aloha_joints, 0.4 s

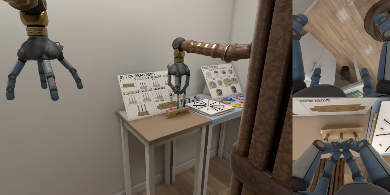R joints 28 15 -52 91 12 -100 157, 599 -106 960, -1 0 -100, -66 -75 1, 8, tips 0 -14 179, 15 -2 179, 2 14 179, -13 2 179. L joints 107 61 -106 114 57 -89 117, 419 572 1090, 0 0 -100, 26 -97 0, 195, tips 0 110 179, 110 0 179, 0 -110 179, -110 0 179. Torso joints 658. Base. Camera -261 470 1225, 89 -37 -28, -39 -92 -2
[1.865, 1.063, -1.856, 1.993, 0.993, -1.546, 2.046, 1.00, 0.000, 0.110, 0.179, 0.110, 0.000, 0.179, 0.000, -0.110, 0.179, -0.110, 0.000, 0.179, 0.480, 0.266, -0.905, 1.586, 0.214, -1.753, 2.739, 0.04, 0.000, -0.014, 0.179, 0.015, -0.002, 0.179, 0.002, 0.014, 0.179, -0.013, 0.002, 0.179, 0.658, 0.000, 0.000, 0.000]

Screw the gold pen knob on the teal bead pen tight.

[1.865, 1.064, -1.856, 1.993, 0.993, -1.546, 2.046, 1.00, 0.000, 0.110, 0.179, 0.110, 0.000, 0.179, 0.000, -0.110, 0.179, -0.110, 0.000, 0.179, 0.449, 0.253, -0.862, 1.589, 0.190, -1.755, 2.921, 0.00, 0.000, -0.010, 0.177, 0.011, 0.002, 0.177, -0.001, 0.009, 0.176, -0.007, -0.002, 0.176, 0.658, 0.000, 0.000, 0.000]
